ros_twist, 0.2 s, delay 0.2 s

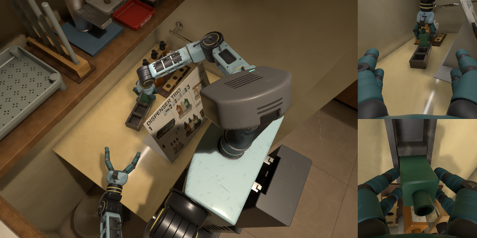R 534 -236 96, 21 -12 -97, 96 20 18, 50, tips 19 -33 131, 19 33 131, -19 33 131, -19 -33 131. L 408 98 164, 44 -90 -7, -89 -43 -13, 112, tips 19 66 131, 19 -66 131, -19 -66 131, -19 66 131. Base. Camera 85 240 1099, 20 -40 -90, -85 -52 4

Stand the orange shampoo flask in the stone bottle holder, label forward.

right_twist: {linear: {x: -0.004, y: -0.034, z: 0.122}, angular: {x: 0.09, y: -0.16, z: -0.26}}
right_gripper: {position: 0.062}
right_thumb: {thumb_x: 0.000, thumb_y: 0.008, thumb_z: 0.000}
right_index: {index_x: 0.000, index_y: -0.008, index_z: 0.000}
right_middle: {middle_x: 0.000, middle_y: -0.008, middle_z: 0.000}
right_ring: {ring_x: 0.000, ring_y: 0.000, ring_z: 0.000}
left_twist: {linear: {x: 0.000, y: 0.000, z: 0.000}, angular: {x: 0.00, y: 0.00, z: 0.00}}
left_gripper: {position: 0.112}
left_thumb: {thumb_x: 0.000, thumb_y: 0.000, thumb_z: 0.000}
left_index: {index_x: 0.000, index_y: 0.000, index_z: 0.000}
left_middle: {middle_x: 0.000, middle_y: 0.000, middle_z: 0.000}
left_ring: {ring_x: 0.000, ring_y: 0.000, ring_z: 0.000}
cmd_vel: {linear: {x: 0.000, y: 0.000}, angular: {z: 0.00}}
